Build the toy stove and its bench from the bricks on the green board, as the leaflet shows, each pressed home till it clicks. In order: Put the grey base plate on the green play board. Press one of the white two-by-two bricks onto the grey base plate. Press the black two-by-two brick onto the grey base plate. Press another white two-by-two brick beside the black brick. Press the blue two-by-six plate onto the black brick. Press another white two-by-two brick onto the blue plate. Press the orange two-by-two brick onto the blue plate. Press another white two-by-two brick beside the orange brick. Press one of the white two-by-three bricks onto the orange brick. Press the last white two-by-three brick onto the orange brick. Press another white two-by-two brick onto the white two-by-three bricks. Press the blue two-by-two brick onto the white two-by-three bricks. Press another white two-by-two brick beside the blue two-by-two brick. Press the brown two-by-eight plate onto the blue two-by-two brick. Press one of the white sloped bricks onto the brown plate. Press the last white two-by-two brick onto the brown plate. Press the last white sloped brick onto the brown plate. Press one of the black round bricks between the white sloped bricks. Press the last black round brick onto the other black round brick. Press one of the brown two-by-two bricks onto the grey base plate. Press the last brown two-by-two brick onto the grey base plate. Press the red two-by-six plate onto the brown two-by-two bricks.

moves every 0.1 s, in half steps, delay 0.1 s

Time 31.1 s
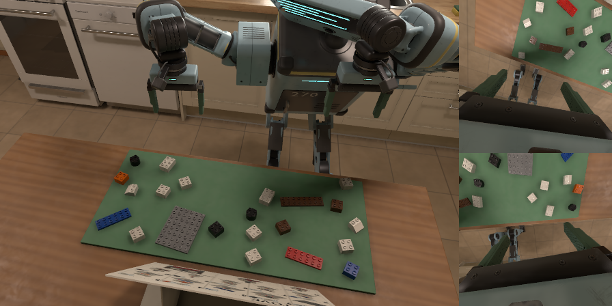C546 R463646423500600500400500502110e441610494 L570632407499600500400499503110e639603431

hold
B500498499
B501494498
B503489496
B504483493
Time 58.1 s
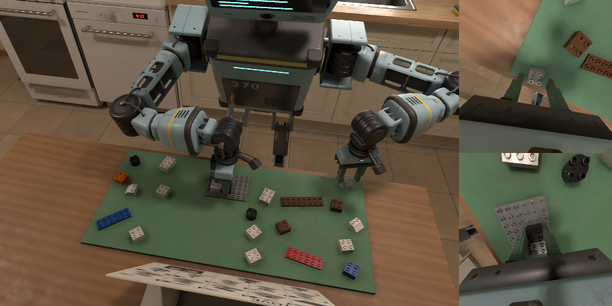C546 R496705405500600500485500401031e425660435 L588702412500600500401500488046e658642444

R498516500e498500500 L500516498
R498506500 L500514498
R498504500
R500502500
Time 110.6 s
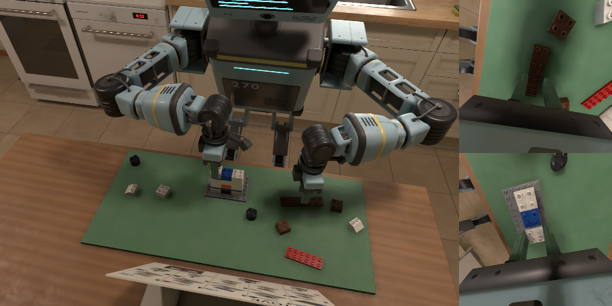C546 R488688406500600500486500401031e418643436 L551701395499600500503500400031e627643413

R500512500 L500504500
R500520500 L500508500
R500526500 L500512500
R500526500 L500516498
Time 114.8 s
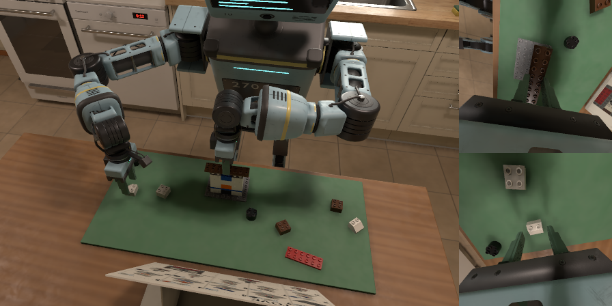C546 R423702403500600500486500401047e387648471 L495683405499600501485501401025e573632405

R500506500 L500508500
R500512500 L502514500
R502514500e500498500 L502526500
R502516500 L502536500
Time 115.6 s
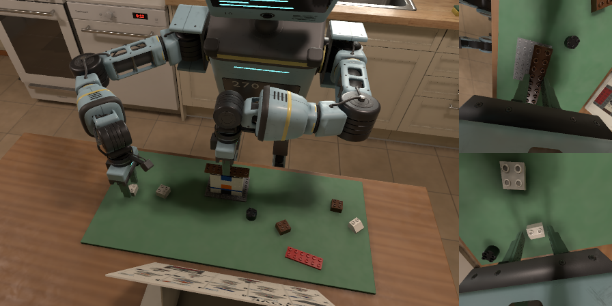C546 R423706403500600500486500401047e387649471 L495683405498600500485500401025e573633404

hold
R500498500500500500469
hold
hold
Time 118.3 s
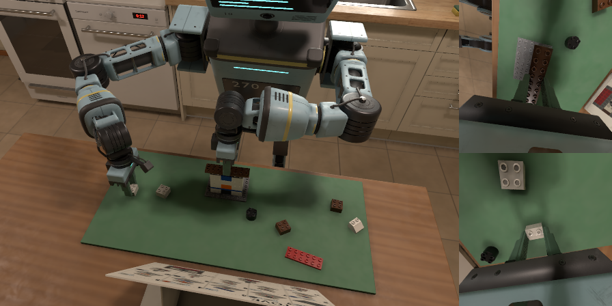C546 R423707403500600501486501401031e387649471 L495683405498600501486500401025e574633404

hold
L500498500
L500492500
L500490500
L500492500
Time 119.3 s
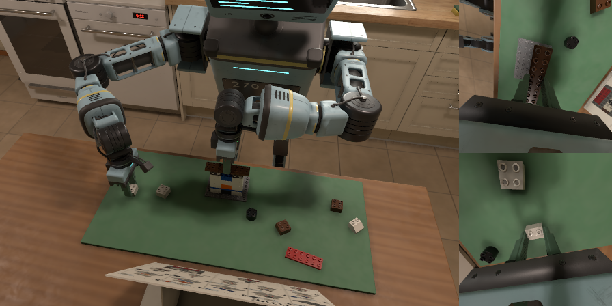C546 R423707403500600501486501401031e387649471 L495681405498600501486501401025e574632404

L500508498
L502506500
L500506500e500498500
L500508500e500498500
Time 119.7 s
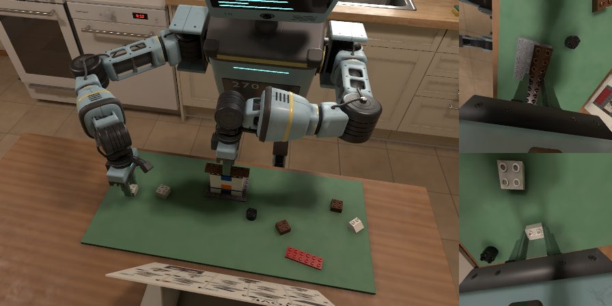C546 R423707403500600501486501401031e387649471 L495683405497600501486501401025e574633404

L500516500e502502500
L500528500e500516498
L500538500e502522498
R500502498 L500544500
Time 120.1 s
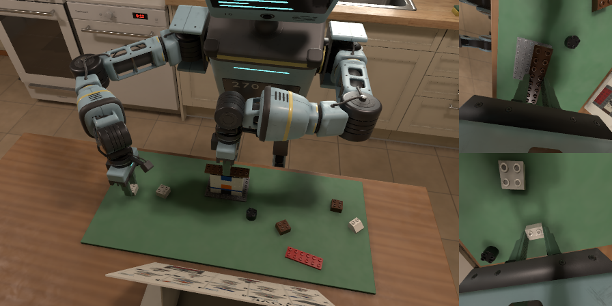C546 R423707403500600500486500401031e387649471 L495684405497600500486500401025e574633404

L500522500
L500504500
L500500500
hold
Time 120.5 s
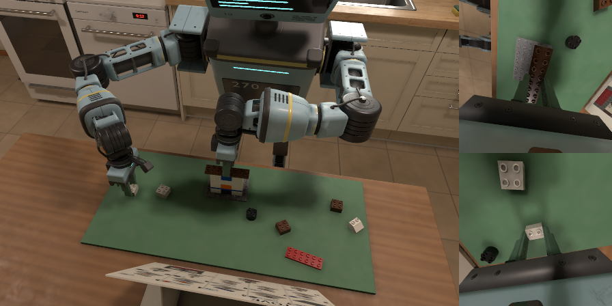C546 R423707403500600501486501401031e387649471 L495684405497600501486500401025e574633404

hold
R502486500 L500500500502500500515
R508468501
R530450501
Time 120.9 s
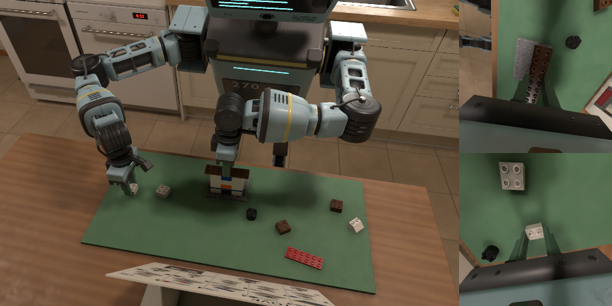C546 R424705403500600501486500401031e387649471 L495684405497600501486501401034e574633404

R556440501 L502498502
R583440502500498500500e519478462 L515488507
R603444505e529476447 L527478512
R613450506e538480438 L547476510500506500500
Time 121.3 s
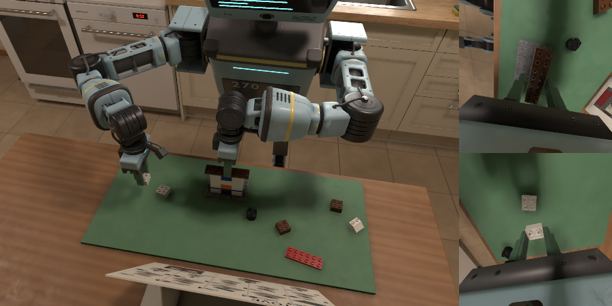C546 R438692403500600500486500401031e390645466 L497682406497600502486501401040e575633404

R617456505e550484431 L566482502500514500506
R619462505e554484433 L587494486500520500500
R621466507e564484430 L602510474500526500500
R621468505e572482431 L607520464500528500500
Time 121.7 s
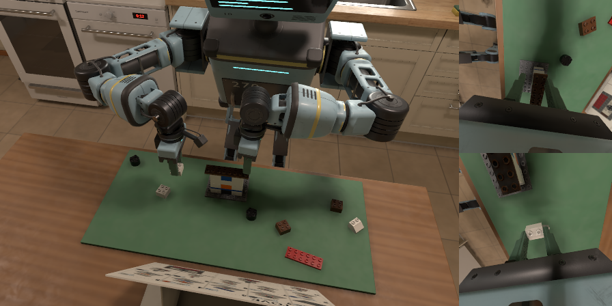C546 R463683405500600500486500401031e400641451 L513680405497600501474501403040e589631403

R615472503e574484437 L605528458500530498500
R593484503e564488452 L604530456500530498500
R563500504e543498470 L603532458500532498500
R530508501e523500486 L602530456500532498500
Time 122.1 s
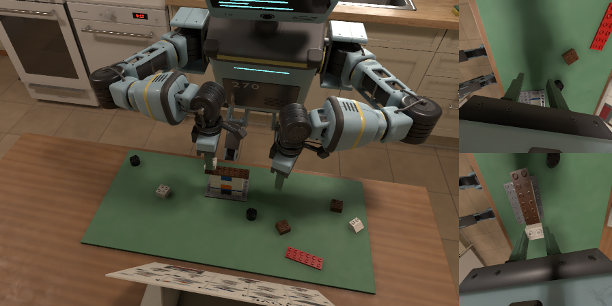C546 R484678405499600500486500401031e416637438 L534685397498600502456500410046e611636407

R508512501 L602530456500532498500
R500508500 L602530456498532500500
L604532456498532500500
L604530454500530498500
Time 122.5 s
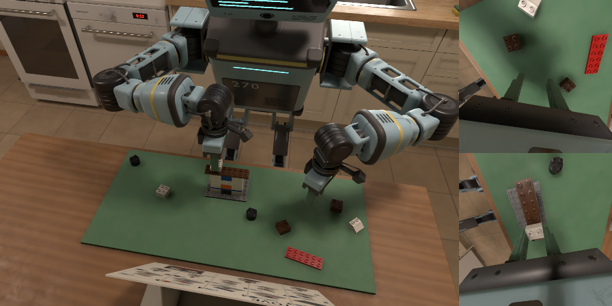C546 R488680406500600500486500401031e418638436 L559693386498600501433499426046e629640415

L600530457500528498500
L589528462500524498500
L577522467498520498500
L554514477498514500500
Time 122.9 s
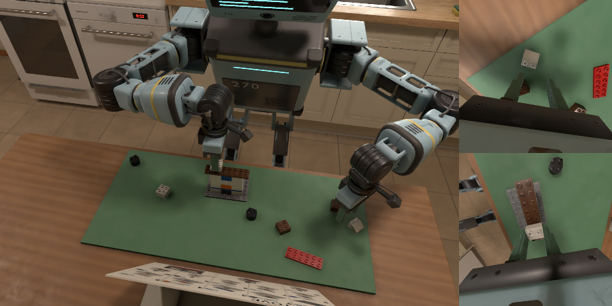C546 R488680406500600500486500401031e418638436 L580699377499600501420500440046e641643423

L535510485500508500500e511496509
L515506493
hold
hold
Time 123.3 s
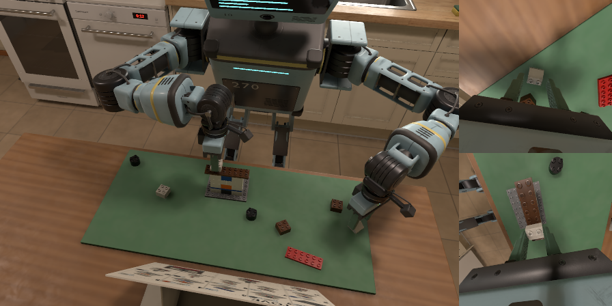C546 R488680406500600500486500401031e418638436 L587701374499600500417499445046e644643426

hold
R500504500500498500500
R498508500
R498508500
R500508500
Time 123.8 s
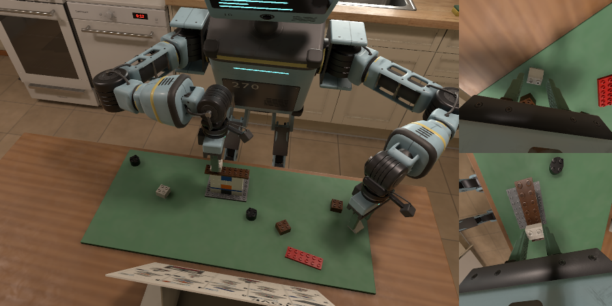C546 R488681406500600500487500401031e418639436 L587701374499600500417499444046e644643426

R500508500
R500508500
R500512500
R500520500
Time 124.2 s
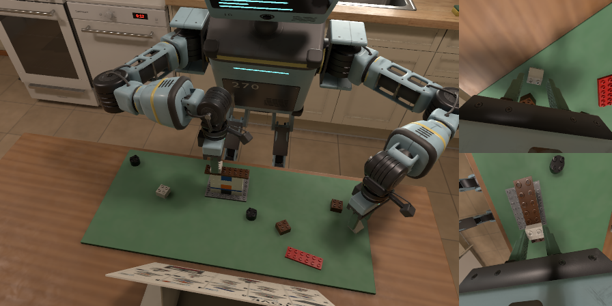C546 R488682406500600500487500401031e418639436 L586701374499600500417499444046e644643426

R500526500
R500526500
R500516500
R500506500
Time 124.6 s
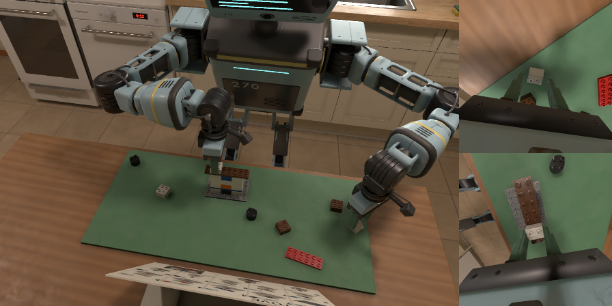C546 R488683406500600500487500401031e418640436 L586701374499600500417499444046e644643426

R500504500
hold
L500498500
hold
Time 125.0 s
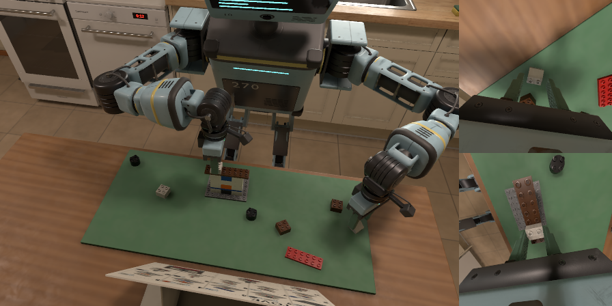C546 R488683406500600500487500401031e418640436 L586701374499600500417499444046e644643426

R500502500502500502516
hold
hold
hold
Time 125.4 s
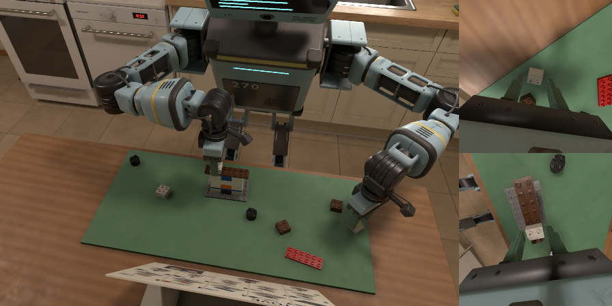C546 R488683406499600500487500401047e418640436 L586701374499600500417499444046e644643426

R500498500
R500486500
R496474498
R478480498500504500500
R455496496500508500500
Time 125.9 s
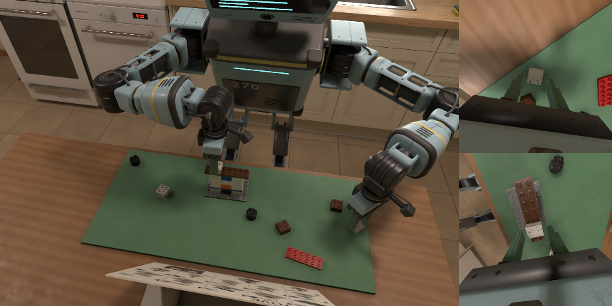C546 R488680406499600500487500401047e418639436 L586701374499600500417499444046e644643426

R425526493500512498500e445512539
R401552489500518500500e431522555
R393566490500524500500e435530558
R397568490500524500500e441532560
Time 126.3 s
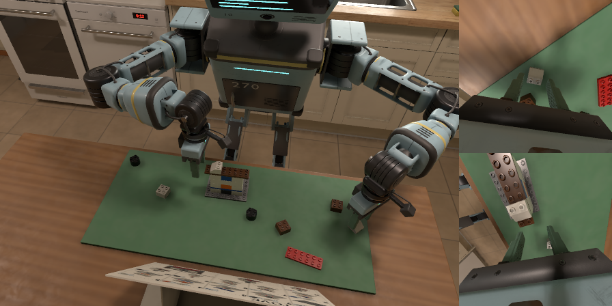C546 R473685404500600501478501403047e407641444 L586701374499600500417499444046e644643426

R407564493500520500500e451526555
R423552493500516500500
R445538495500512500500
R465524495
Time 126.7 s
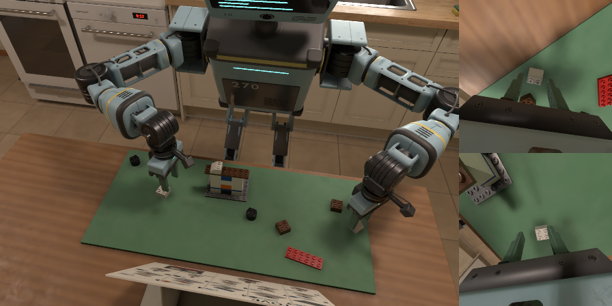C546 R454697402500600501464501407047e397647456 L586701374499600500417499444046e644643426

R484512497
hold
hold
R500498500500502500500
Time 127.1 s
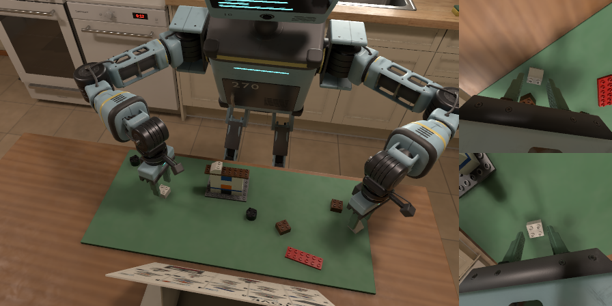C546 R448702402500600501461501408047e395648458 L586701374499600500417499444046e644643426

hold
hold
R500512500
R502522500
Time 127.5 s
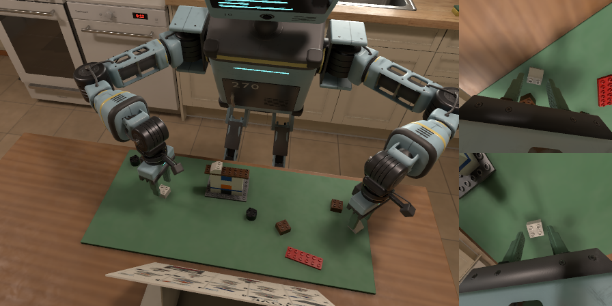C546 R448702402500600501460501408047e395648458 L586701374499600500417499444046e644643426

R502526500
R500522500
hold
R500504500
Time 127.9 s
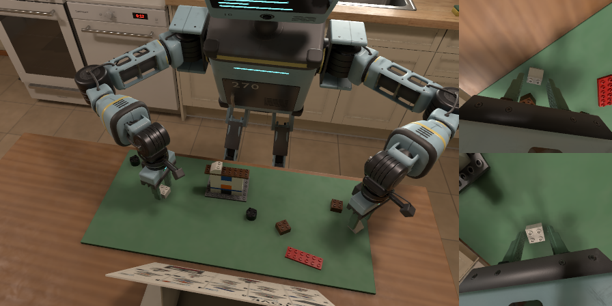C546 R448707402500600501460501408047e395650458 L586701374499600500417499444046e644643426

R500500500498500500469
hold
hold
hold
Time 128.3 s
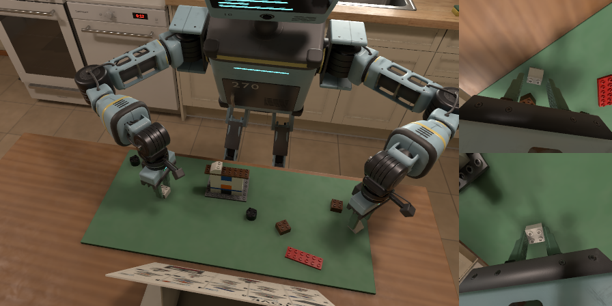C546 R448707402500600500460500408031e395651458 L586701374499600500417499444046e644643426

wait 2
R502480500500498500500
R506458499500496500500
R520436500500492500500
R537422505502490500500
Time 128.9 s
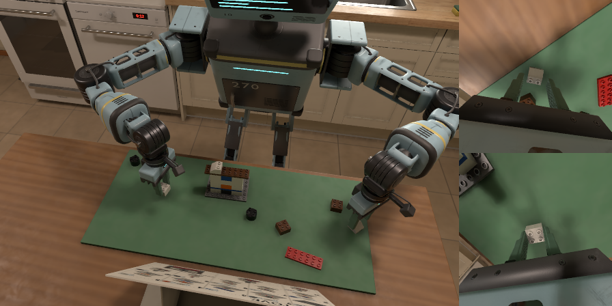C546 R448702401500600500461500408031e395649458 L586701374499600500417499444046e644643426

R561420504500488500500e527460463
R579426505500486500500
R593434503500484500500
R601444505500484500500
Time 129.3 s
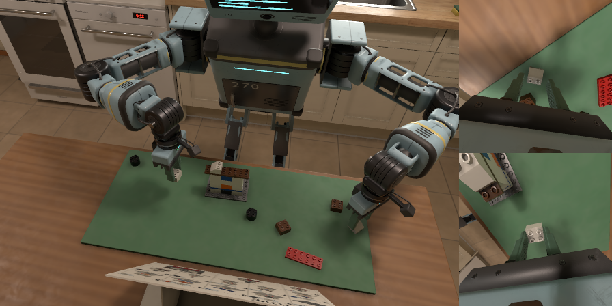C546 R461686402500600500470500405031e401641451 L586701374499600500417499444046e644643426

R605454504500486500500
R605464506500486500500
R599478505500488500500e572478453
R585494504500490500500e561486464
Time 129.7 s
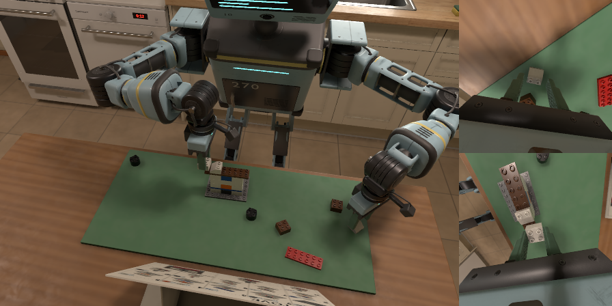C546 R483675404500600500481500402031e416636438 L586701374499600500417499444046e644643426

R556512503500492498500e544502476
R530526501e521516488
R512528501500498498500e508516495
R504524502e500508500
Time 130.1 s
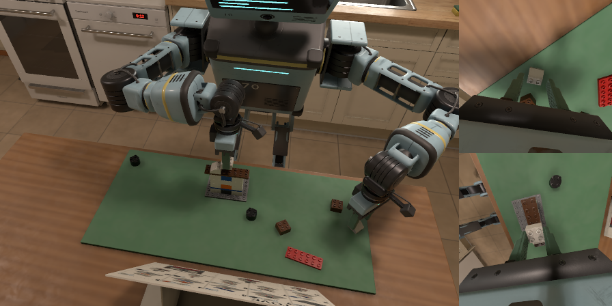C546 R497677404500600500487500401031e425636432 L587701374499600500417499444046e644643426

R500514500e500506500
R500504500
hold
hold
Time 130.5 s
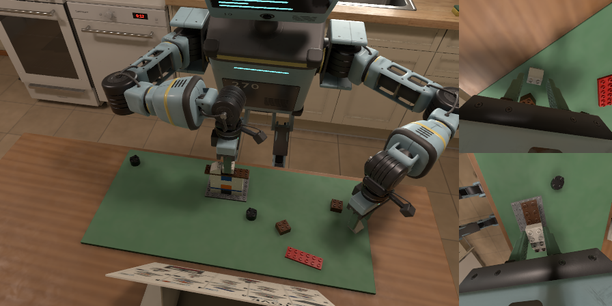C546 R497680404501600500487500401031e425638432 L587701374499600500417499444046e644643426

R496502500500500502500
R494506501500502502500
R496508500
R498508500
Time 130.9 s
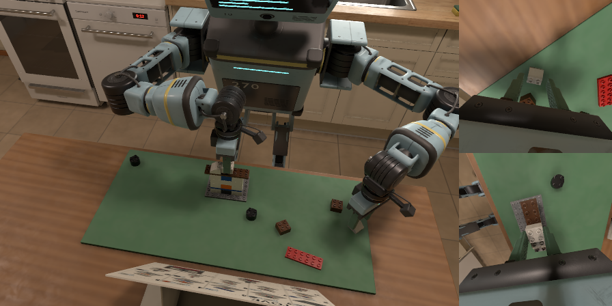C546 R497681405500600500487500401031e425638432 L586701374499600500417499444046e644643426

R500506500 L500504500
R500506500 L500508500
R500514500 L500510500
R500522500 L500512500
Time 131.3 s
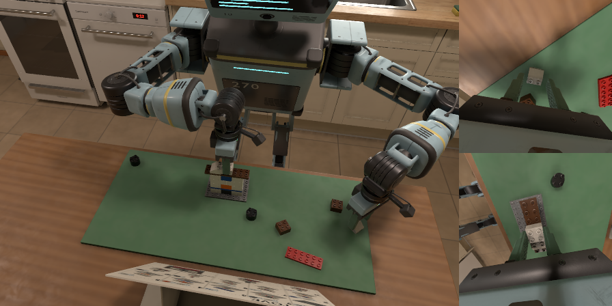C546 R496682405500600500486500401031e425638432 L586701374499600500417499444046e644643426

R500526500 L500516500
R500528500 L500518500
R500520500 L500516498
R500508500 L500512496
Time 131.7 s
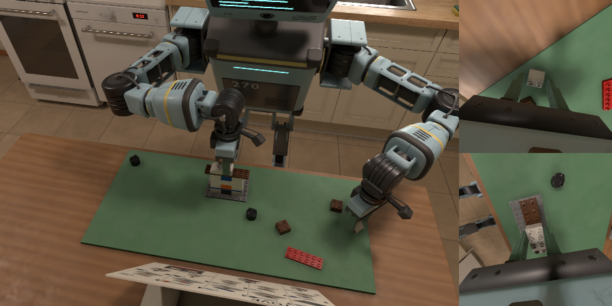C546 R496683405500600499486499401031e425639432 L586704374499600500417499444046e644644426

R500506500
hold
L500500500500500500470
hold
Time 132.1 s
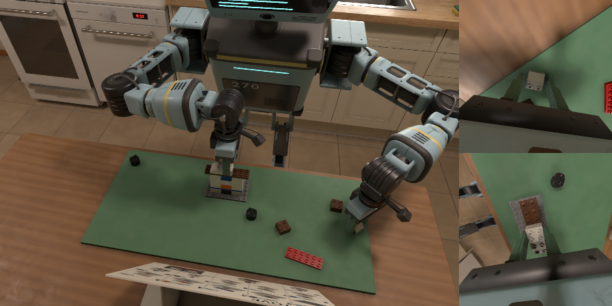C546 R496683405500600499486499401031e425639432 L586706374499600500417499444046e644645426

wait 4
R500500500500500500500
hold
hold
hold
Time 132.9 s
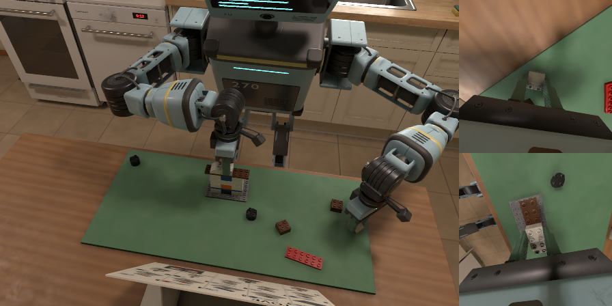C546 R496683405500600499486499401031e425639432 L586706374499600500417499444031e644645426

R500500500500500500516 L500492502
L492484503500496500500
L467472511500490500500
R500498500 L440466520500484500500
R498486500502500500500 L416462528500478500500
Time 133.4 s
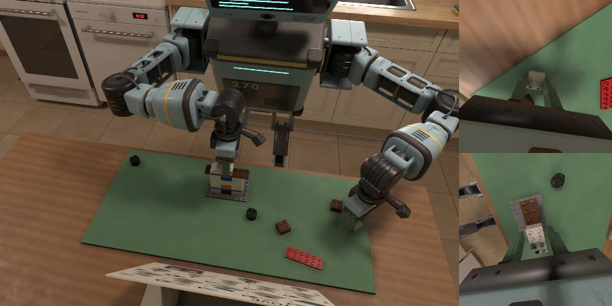C546 R496682405500600499486499401047e425639432 L583703375499600500419499442031e643644425

R496474500 L401460535500472500500
R484474505500508500500 L395460536500468500500e444480459
R465482513500518502500 L395464536500468500500e432478456
R434504524500534502500 L395466538500468500500e428484458
